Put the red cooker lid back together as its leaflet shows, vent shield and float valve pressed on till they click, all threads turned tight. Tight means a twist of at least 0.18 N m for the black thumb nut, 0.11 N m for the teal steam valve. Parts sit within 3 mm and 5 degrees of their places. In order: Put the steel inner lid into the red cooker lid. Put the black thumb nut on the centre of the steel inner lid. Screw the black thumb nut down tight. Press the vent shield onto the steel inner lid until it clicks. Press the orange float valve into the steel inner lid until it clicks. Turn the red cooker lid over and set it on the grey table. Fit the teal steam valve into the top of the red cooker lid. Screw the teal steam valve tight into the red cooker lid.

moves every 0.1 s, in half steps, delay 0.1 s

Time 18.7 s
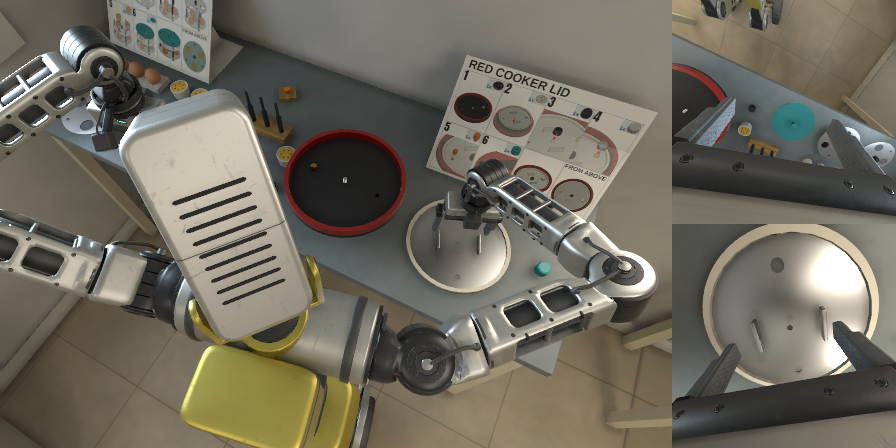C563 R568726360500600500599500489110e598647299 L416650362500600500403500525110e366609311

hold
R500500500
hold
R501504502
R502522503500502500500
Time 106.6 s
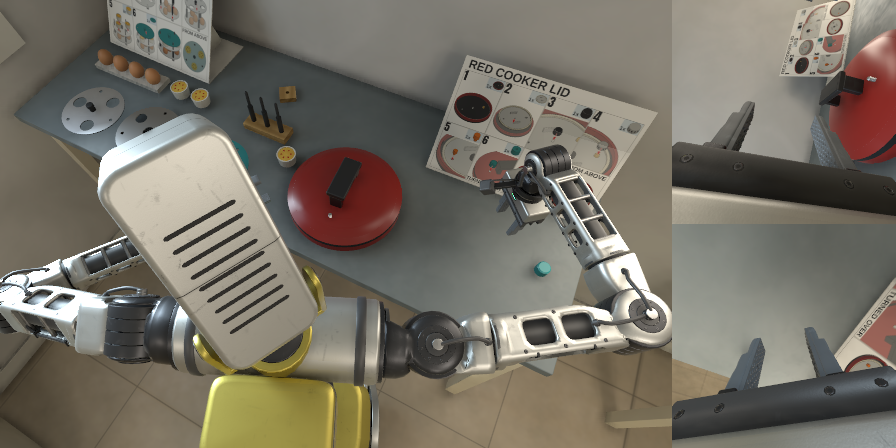C563 R593711357499600500470500595049e606657286 L456688368588490546509599504068e350679301

R594524432501434497500
R580522437500456500500
R559516451500476500500e494512458
R536510471e496512479
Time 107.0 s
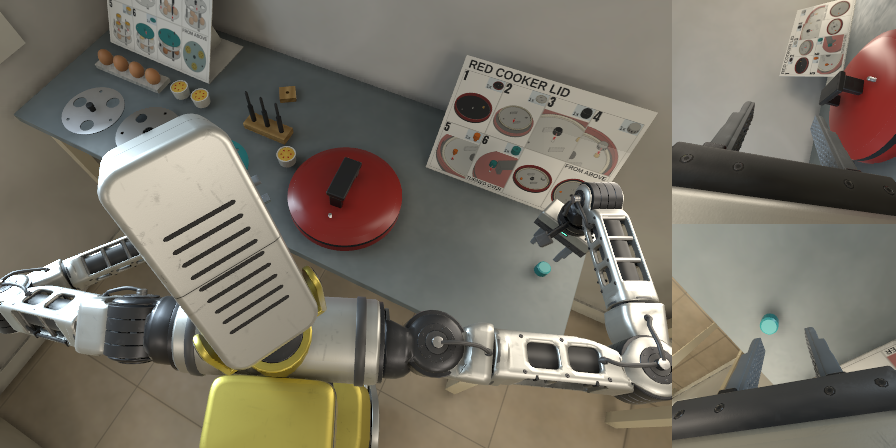C563 R613716342500600501429499570049e605660270 L456688368588490546509599504068e350679301

R516504487499498498500
hold
R498500501
hold
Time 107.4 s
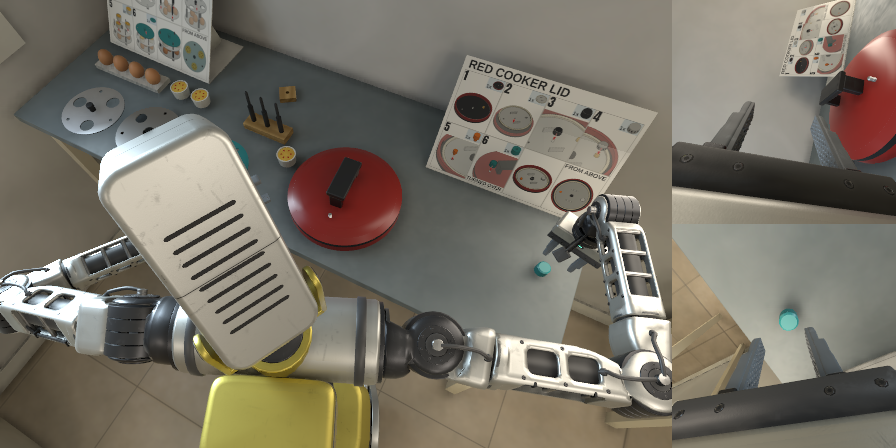C563 R618718338500600500426500567049e605661267 L456688368588490546509599504068e350679301

hold
hold
R499500503
hold
hold
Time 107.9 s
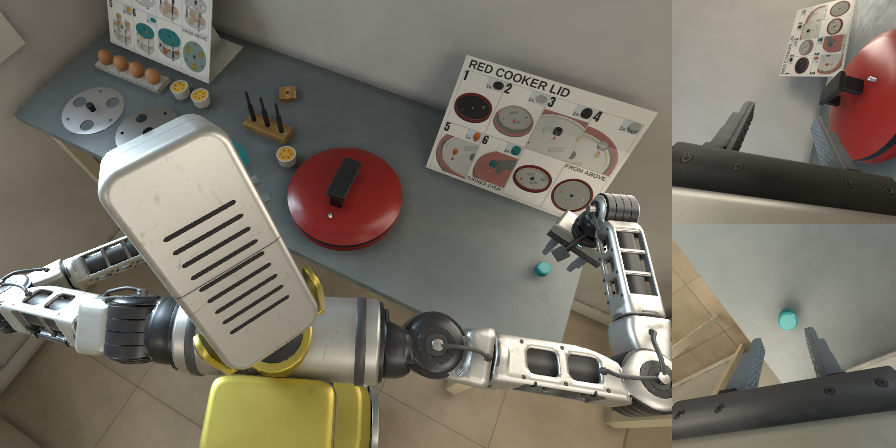C563 R618718339500600500426500567049e605661267 L456688368588490546509599504068e350679301

hold
R499518503
R497538507
R497556507
R499564506
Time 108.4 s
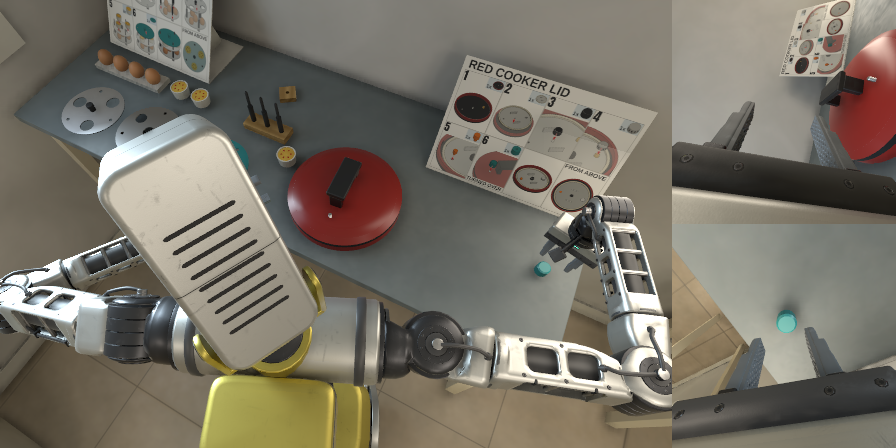C563 R617722339500600500426500567049e605661268 L456688368588490546509599504068e350679301

R499558503
R498546501
R500536500
R500526500
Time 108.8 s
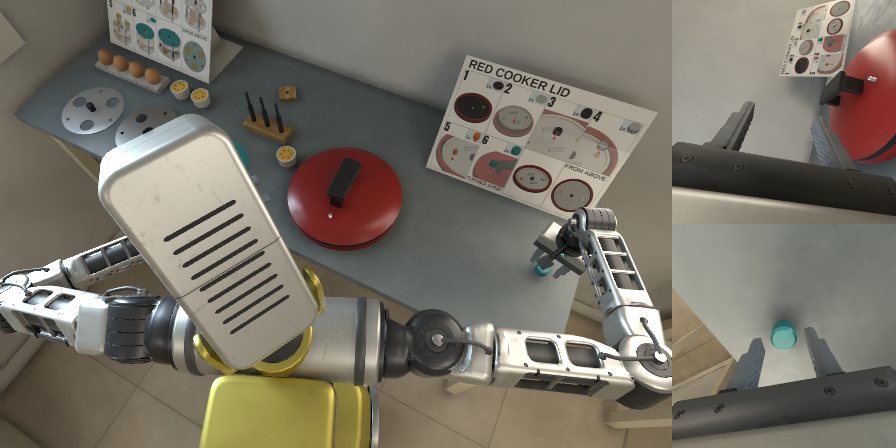C563 R617734340500600500426500567049e605660271 L456688368588490546509599504068e350679301

R500514500
R500504500500500500460
R499500498500500500460
R499500498500500500466
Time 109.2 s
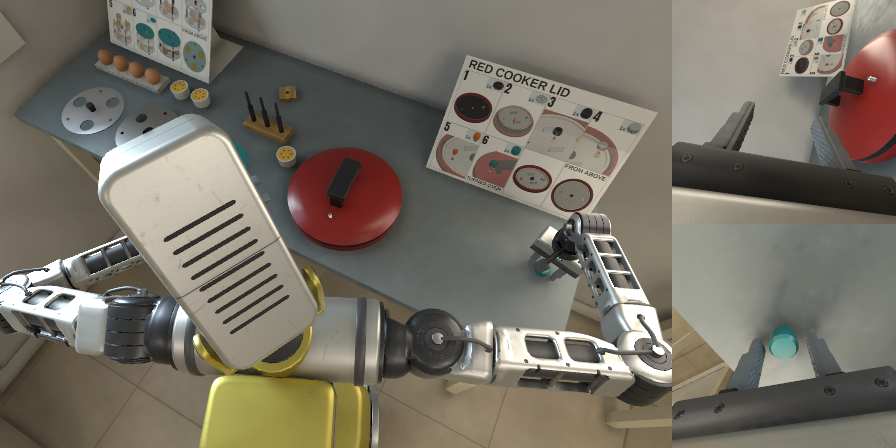C563 R617738340500600500426500567034e605660273 L456688368588490546509599504068e350679301

R500500500
hold
hold
R495470503
R485440510500498500500
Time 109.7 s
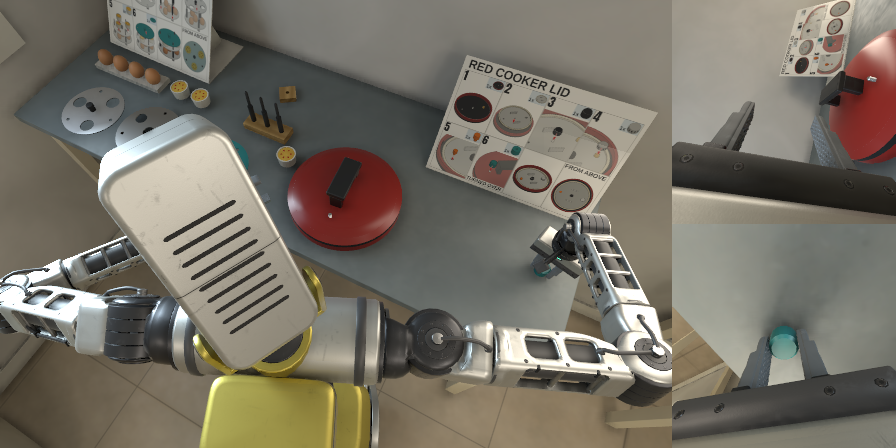C563 R617737340500600500426500567031e605660272 L456688368588490546509599504068e350679301

R457428526500492500500
R428432543498484501500
R409444554498478501500
R400456555500474500500
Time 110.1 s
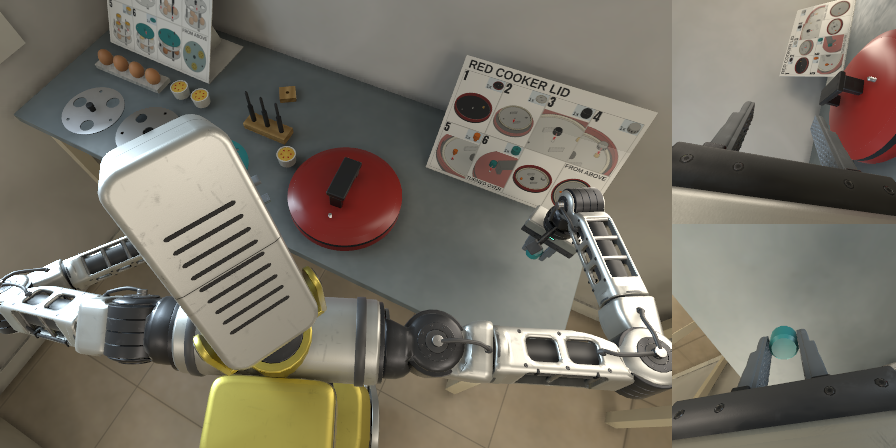C563 R606722347500600500421500561031e606660274 L456688368588490546509599504068e350679301

R395464551500472500500
R390468544501472502500e493484565
R385468533501472502500e491480566 Le498496501
R383468523500472500500e488478565
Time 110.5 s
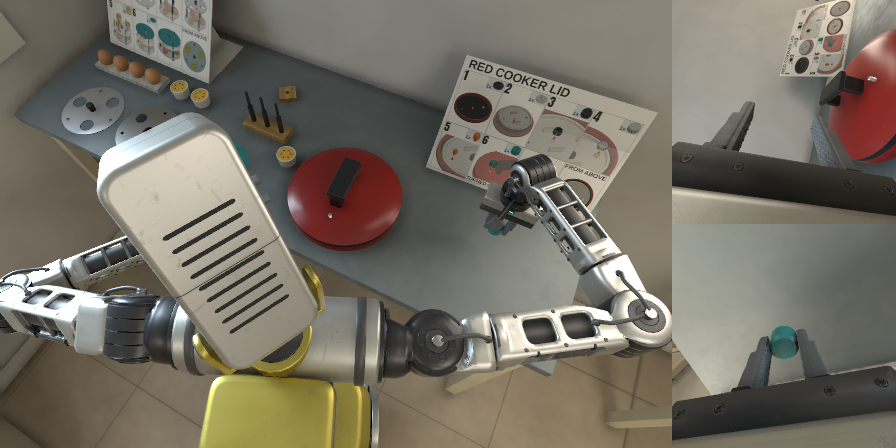C563 R582714358500600500410500543031e605657288 L456688368588490546509599504068e351679301

R382470514500472500500
R380472508499472503500
R381474505499470503500
R379476506500470500500e463474582
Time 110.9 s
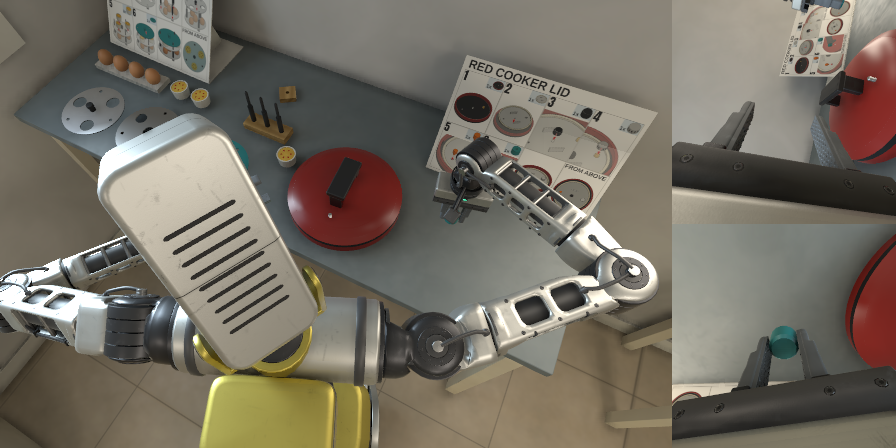C563 R556708361500600500403500523031e602653303 L456688368588490546509599504068e350679302

R377480507500472500500e454468586
R378484512499472503500
R379488516499472503500
R379492521500472500500
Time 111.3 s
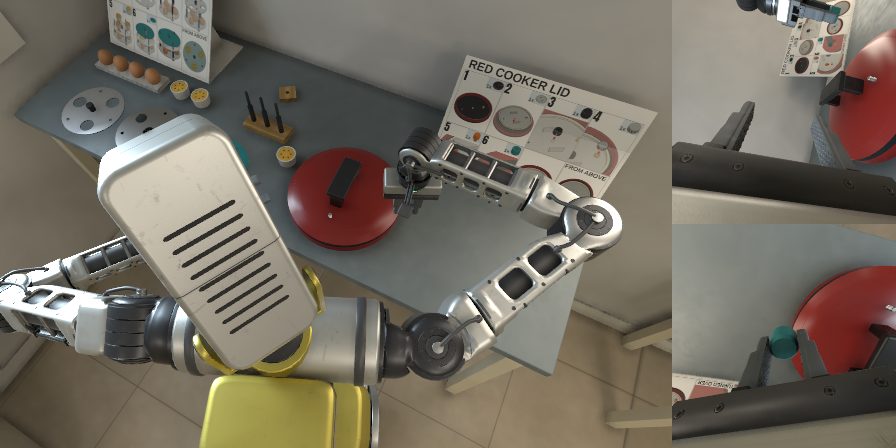C563 R530704363500600500400500501031e592647322 L456688368588490546509599504068e350679302

R380496525500472500500
R379502528501474502500e403488574
R385508529501480502500
R397514526501486502500
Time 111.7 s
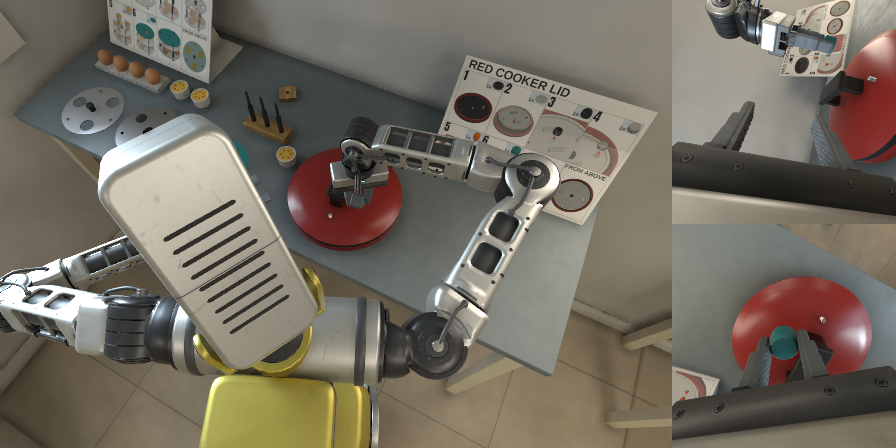C563 R503704369500600500402500481031e573644340 L456688368588490546509599504068e350679302

R427524517
R462530511501498502500
R487522506
R497508502
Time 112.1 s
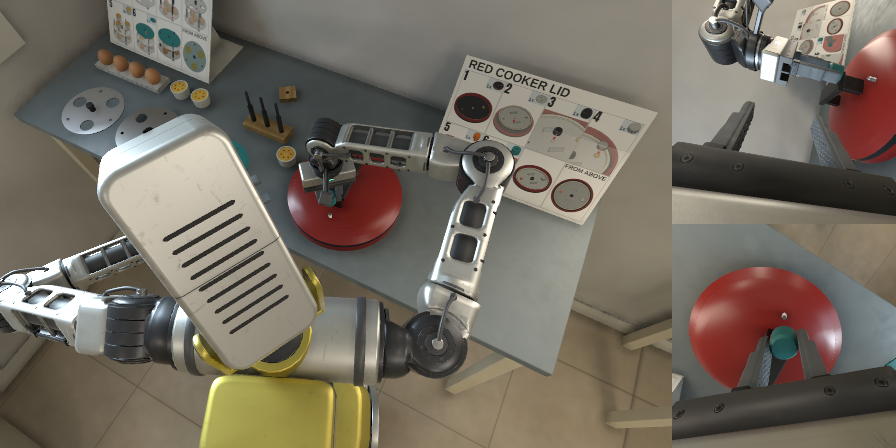C563 R490709372500600500403500477031e558646349 L456688368588490546509599504068e350679302

hold
hold
R501512497
R503526493
R503538491
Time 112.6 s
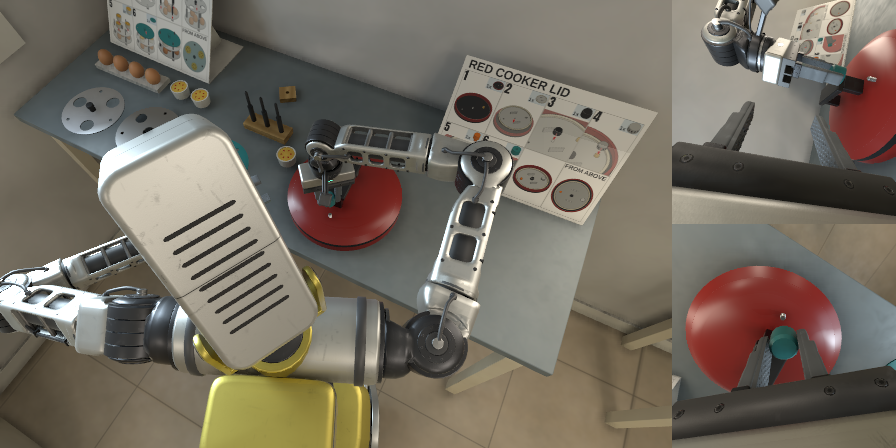C563 R490710372499600500403500477031e558647349 L456688368588490546509599504068e350679302

R501542490
R500536493
R501524497
R502516499
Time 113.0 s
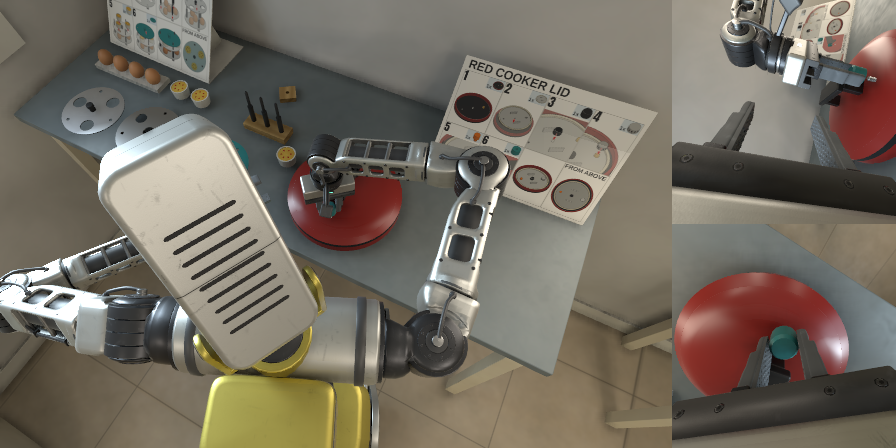C563 R490718371500600500403500477031e558651349 L456688368588490546509599504068e350679302

R500512500
R500512500
R500512500
R500512500
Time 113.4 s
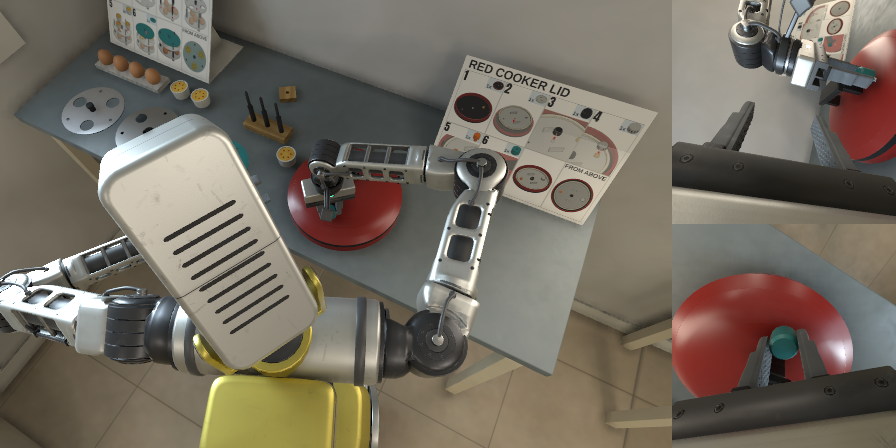C563 R490721370500600500403499477031e558653349 L456688368588490546509599504068e350679302

R500512500
R500508500
R500504500
hold
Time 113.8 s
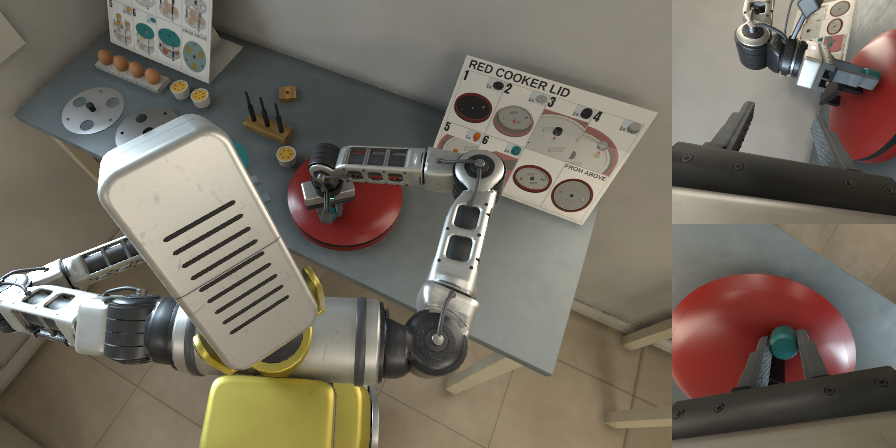C563 R490723370500600500403500477031e558654350 L456688368588490546509599504068e350679302

hold
R500500500
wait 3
R500502500500548500506
R500502500500596500500
R500502500500614500500
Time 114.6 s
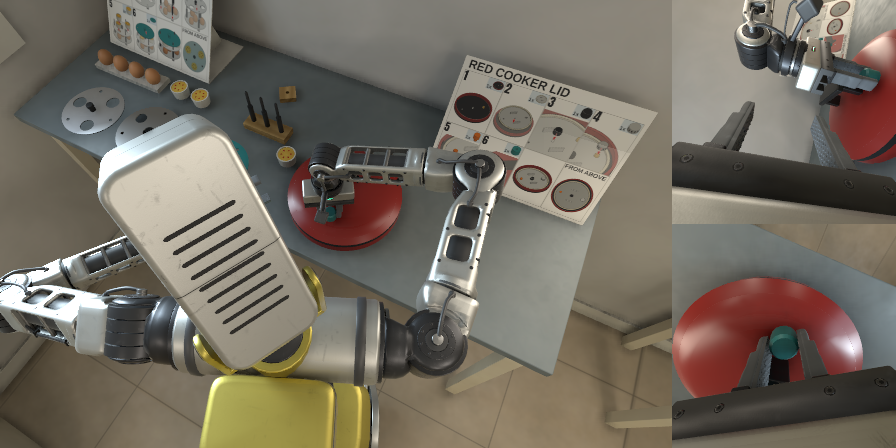C563 R490723370500600500400500501031e558654350 L456688368588490546509599504068e350679302

R500502500500614500500
R500502500500614500500e500498500
R500502500500608500500
R500502500500568500500
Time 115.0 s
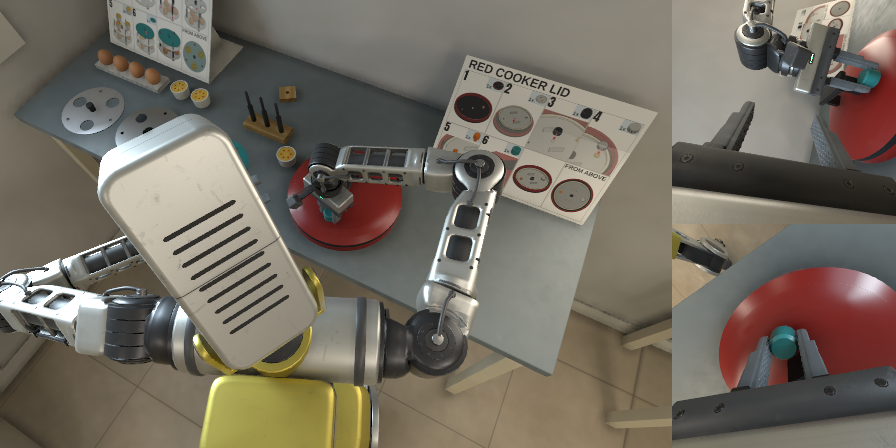C563 R490724370500600500435500576031e558654350 L456688368588490546509599504068e350679302

R500502500500516500510
R500502500500456500505
R500502500500408500500
R500500500500388500500e500496500
